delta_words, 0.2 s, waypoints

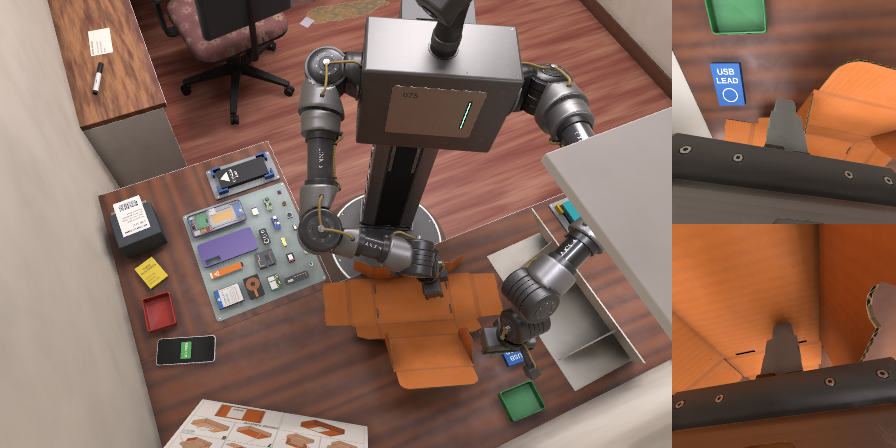R 321 1338 493, 34 94 4, -9 -1 100, 0. L 407 1181 275, 0 100 -7, -100 0 -9, 0. Base. Camera 1352, 3 89 46, 100 -3 0

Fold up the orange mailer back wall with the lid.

R down 10 near 3 tipaway 0 L left 12 down 8 near 7 tipnear 2 open 1 B500500500
